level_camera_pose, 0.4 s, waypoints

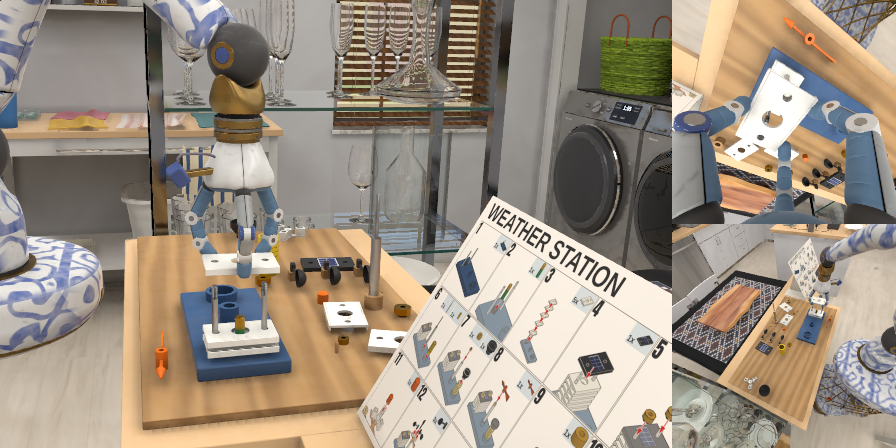R -118 299 918, -1 100 -1, -27 1 96, 67, tips 0 -49 147, 31 21 146, -33 20 146. Base. Camera 1336, 1 27 96, 100 -3 0
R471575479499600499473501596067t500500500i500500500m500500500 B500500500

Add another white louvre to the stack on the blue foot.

R471576479500600498473501596052t500513498i497491498m500493499
